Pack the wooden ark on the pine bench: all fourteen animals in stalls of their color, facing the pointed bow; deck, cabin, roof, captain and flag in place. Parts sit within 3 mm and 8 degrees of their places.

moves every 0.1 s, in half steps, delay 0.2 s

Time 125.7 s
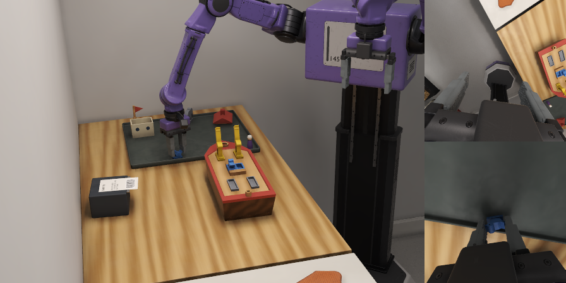C524 R455724726500600501581499558035e494595740 L585627601500600500413500549094e639569664

R531402467500432500500
R541406456500412500500
R543412451502402499500
R543418451502400499500
R543422451502400499500
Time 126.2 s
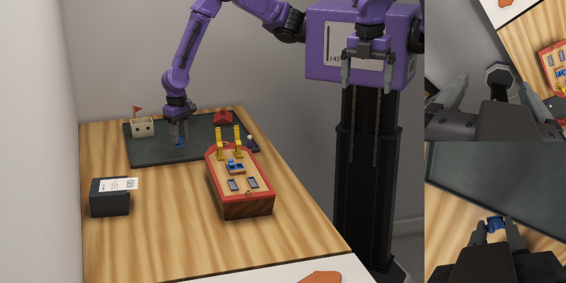C524 R460706721499600500554500584035e502581743 L585627601500600500413500549094e639569664

R543426451502400499500
R543428451499400498500
R543430451499400498500e517472543
R543430451499400498500e511478545
R541432452502400499500e509484541
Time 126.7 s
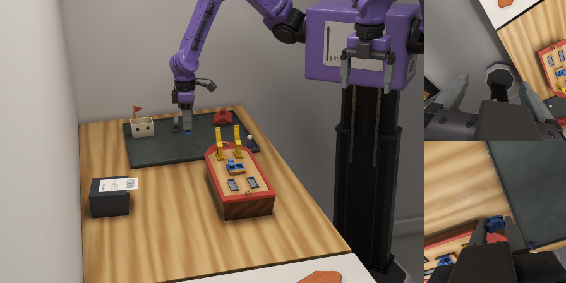C524 R469691711499600500486500599035e509572750 L585627601500600500413500549094e639569664

R541432452502400499500e505488539
R543434451500400500500e501494537
R543436451500400500500e498498534
R543454451500402500500e489506523
R543474451500402500500e480516510
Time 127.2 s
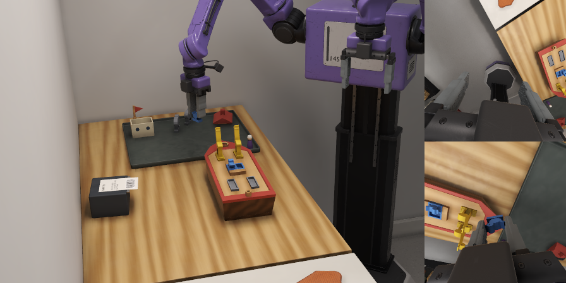C524 R477677701500600500424500565035e510569758 L585627601500600500413500549094e639569664

R543492451500402500500e474524500
R541500449500400500500
R541500449500400500500
R543500451500400500500
R543500451499400498500
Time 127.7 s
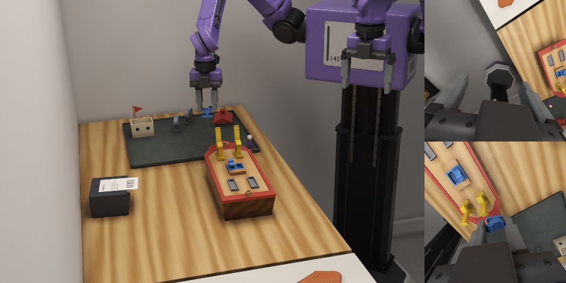C524 R486672690499600500400499500035e505573758 L585627601500600500413500549094e639569664

R543502451499400498500e472534482
R543514451499402498500e471538476
R541530452500402500500e472542466
R541546452500402500500
R543556451500400500500
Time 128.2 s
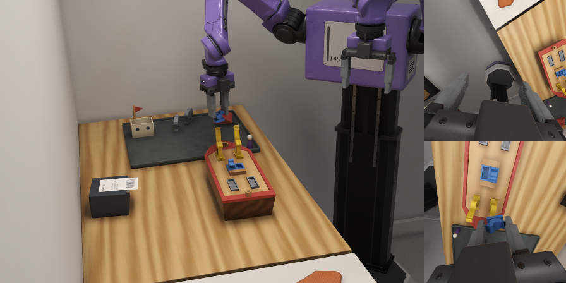C524 R495673680500600500424500435035e500580753 L585627601500600500413500549094e639569664

R543564451499400498500
R543568451497400499500
R542576453497404499500
R538578458497414499500
R527560472499440498500e490546461
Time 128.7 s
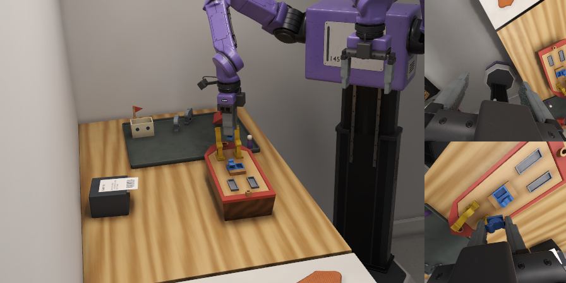C524 R503685670500600501485501401035e497590741 L585627601500600500413500549094e639569664

hold
R506512494
R502502499498498501500
hold
hold
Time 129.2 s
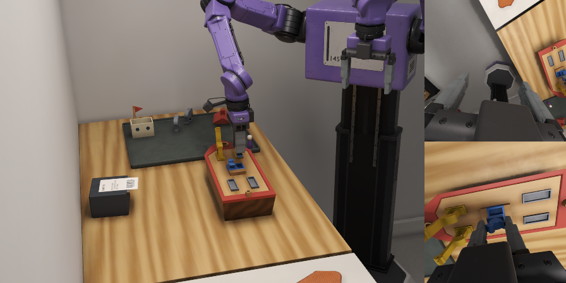C524 R507694666500600500518500402035e496596736 L585627600500600500413500549094e639569664

R500500500
R500510500
R500526500
R500540500
R500544500
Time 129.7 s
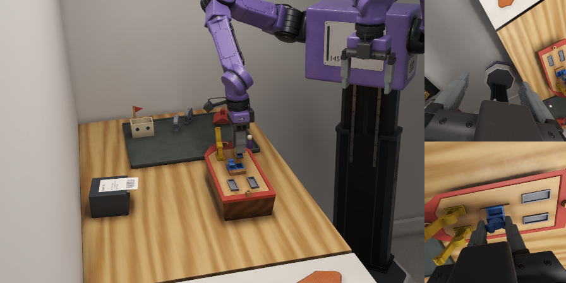C524 R508695666500600500518500402035e496596736 L585627601500600500413500549094e639569664

R500538500
R500526500
R500518500
R500512500
R500510500
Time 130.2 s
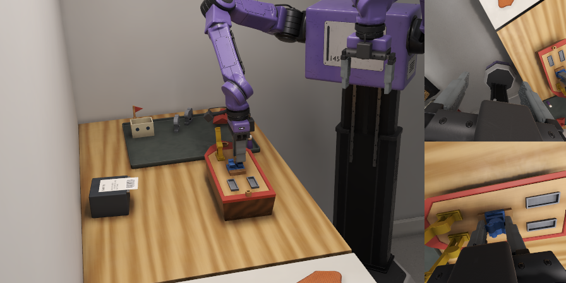C524 R507703666500600500518500402035e496599733 L585627600500600500413500549094e639569664

hold
R500502500
hold
hold
R501504502
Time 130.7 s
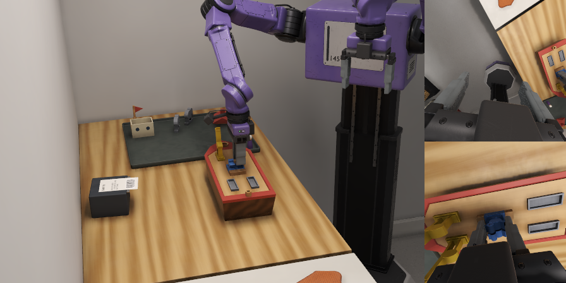C524 R507704665500600500518500402035e496600733 L585627601500600500413500549094e639569664

R500508500
R500512500
R500510500
R500508500
hold
hold
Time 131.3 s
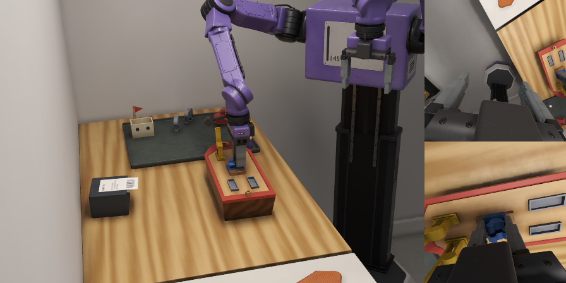C524 R507706666500600500518500402035e496601732 L585627601500600500413500549094e639569664

hold
hold
R500500500500500500512
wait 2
R500500500
R500482500
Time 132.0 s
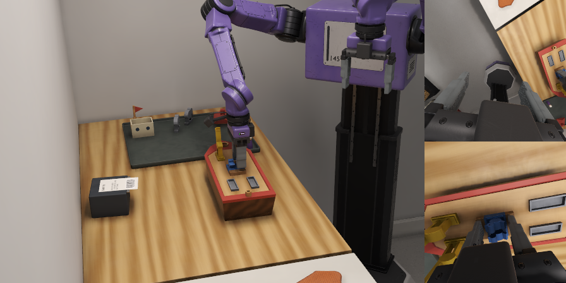C524 R507706666500600500518500402047e496601732 L585627601500600500413500549094e639569664

R498452501e497482523
R488414514500506500500
R467386539500518500500
R445374564500532500482
R430374585502542499500
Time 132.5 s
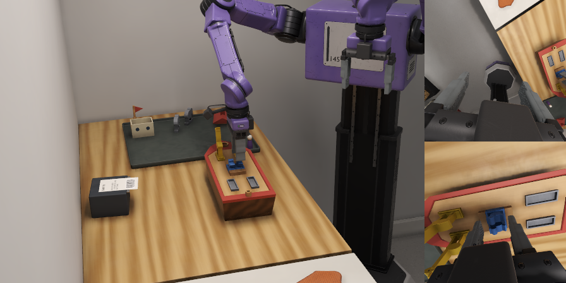C524 R506695667500600500515500401047e495596738 L585627600500600500413500549094e639569664

R416398605502550499500e487470637
R406436623502556499500e485496645
R401476638502562499500e486522649
R402506646502566499500e494540647
R419518629503558498500e500542622
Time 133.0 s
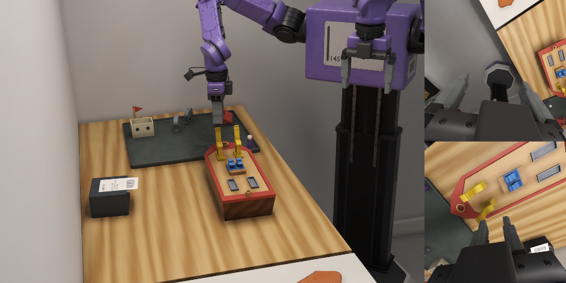C524 R488676688500600499481498402029e492590767 L585627601500600500413500549094e639569664

R445520594503542498500e503536585
R468516562504526500500e504520549
R481516542504518500500e509496523
R491516536505514497500e533424477
R486514534503514501500e561368435
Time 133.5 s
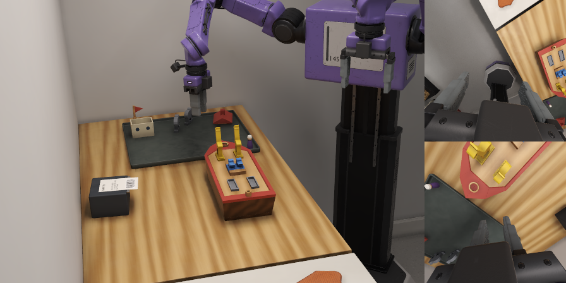C524 R476680707501600499453500412029e492597785 L585627601500600500413500549094e639569664

R477508535499516503500e563374431
R474506534499516505500e547420455
R477506535499516503500e526464484
R468518559500524500500e520476497
R452532597500540500500e525472494
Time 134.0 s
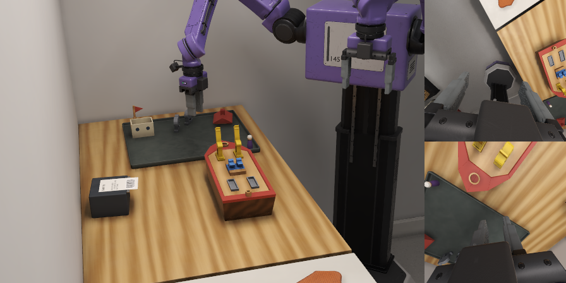C524 R473682714500600500444500417029e502578776 L585627600500600500413500549094e639569664

R441544634500554500500e526470493
R439548654500562500500e519478493
R444548661501564502500e510486489
R447548663501564502500e500496484
R451550666503564501500e492506479
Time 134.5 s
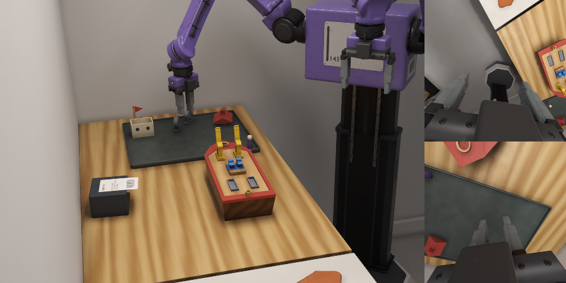C524 R462690738501600499419500441029e506574775 L585627601500600500413500549094e639569664

R455550668503564501500e481518481
R462552668503564501500e471530487
R468556667501562502500e462540495
R477562655501556502500e455552504
R483570634501548502500e456562520
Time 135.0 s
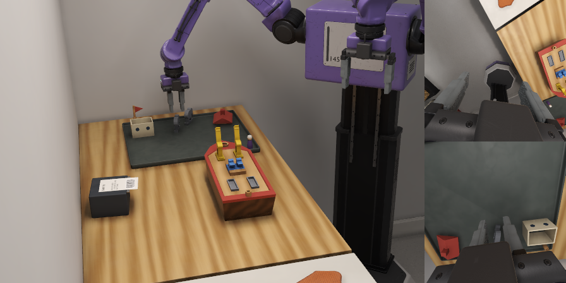C524 R454700769501600500402501479029e503576773 L585627601500600500413500549094e639569664

R490560595503534501500
R496540551
R500516519500508500500
hold
hold
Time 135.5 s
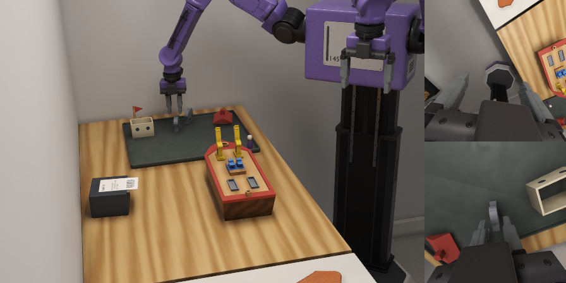C524 R450711791500600500400500506029e495587776 L584627601500600500413500549094e639569664

hold
R501526497
R501548497501502502500
R501560497
R502550499
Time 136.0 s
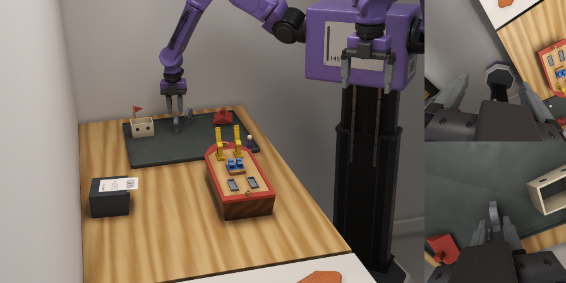C524 R451714791500600500400500507029e494589777 L585627601500600500413500549094e639569664

R502532499500500500500
R502518499
hold
hold
R500502500
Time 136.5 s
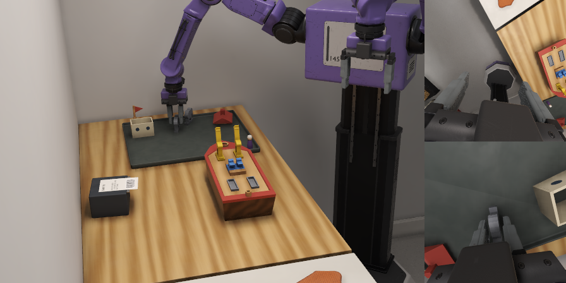C524 R451721790500600500400500507029e492594778 L585627601500600500413500549094e639569664

R500500500500500500471
hold
hold
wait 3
R501468497
R497436488
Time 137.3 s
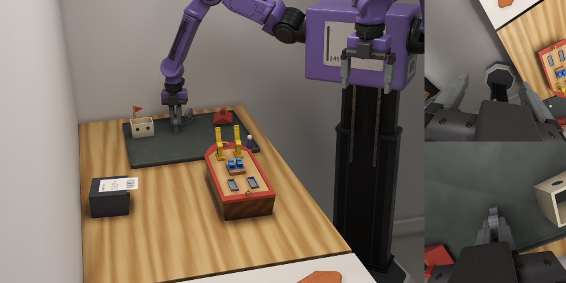C524 R451721790500600500400500507015e492594778 L585627601500600500413500549094e639569664

R489408448500498500500
R484402404500496500500
R482408363500494500500
R484420343500492500500
R490432333499492498500
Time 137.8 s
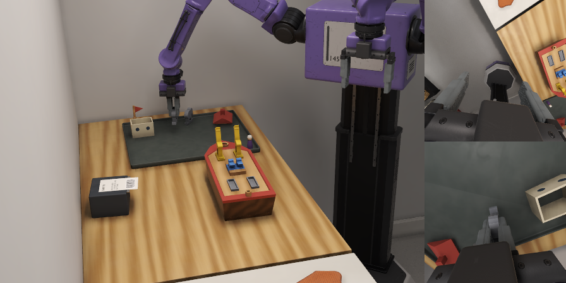C524 R449708781499600500400499506015e497583769 L585627601500600500413500549094e639569664

R497446331499492498500
R507464327499492498500e528486401
R514478323499492498500
R523490319499492498500
R531494320500492500500
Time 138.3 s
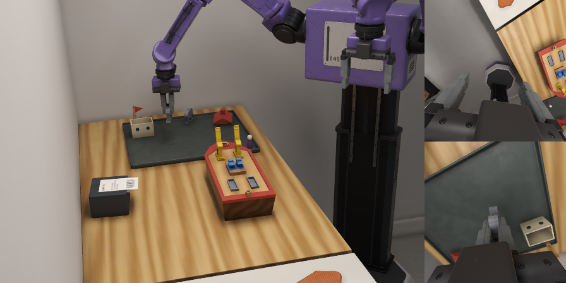C524 R448696751500600500400500501015e502577753 L585627601500600500413500549094e639569664

R540496323498492501500
R548494325498492501500
R556494327497492499500
R563494330499492498500e549520416
R569494333499492498500
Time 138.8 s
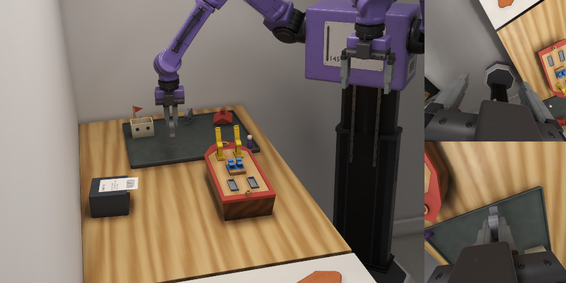C524 R455694711499600501400500495015e511579730 L585627601500600500413500549094e639569664

R575494335500492500500
R584494339498492501500
R591494342498492501500
R598494346497490499500
R603496350499492498500
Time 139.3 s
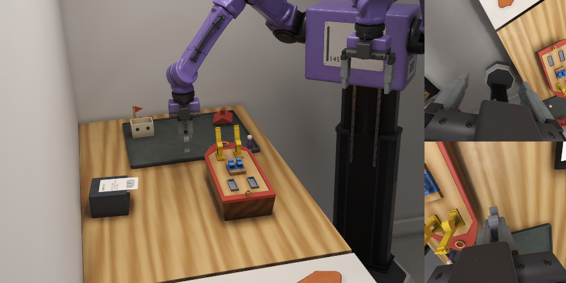C524 R468693680500600501400500490015e520583717 L585627600500600500413500549094e639569664

R609500356499492498500e561542442
R612510364500492500500
R604528383498492501500
R590544405
R559540443497496499500
